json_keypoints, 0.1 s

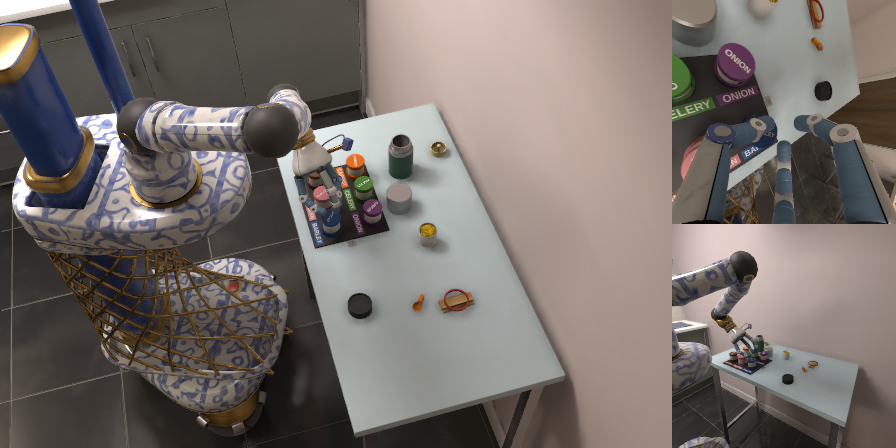R 417 19 836, 43 -53 -74, -44 -83 34, 28, tips 0 -21 147, 19 11 147, -19 11 147. Camera 634 -973 2139, -12 58 -80, 99 13 -6
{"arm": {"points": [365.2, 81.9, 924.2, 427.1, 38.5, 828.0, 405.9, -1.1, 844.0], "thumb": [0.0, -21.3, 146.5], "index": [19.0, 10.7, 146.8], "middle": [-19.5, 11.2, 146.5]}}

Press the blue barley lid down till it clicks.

{"arm": {"points": [365.3, 80.2, 926.0, 425.4, 38.2, 828.6, 407.2, 1.9, 842.5], "thumb": [0.0, -19.3, 145.5], "index": [14.0, 8.7, 144.8], "middle": [-15.5, 9.2, 144.5]}}
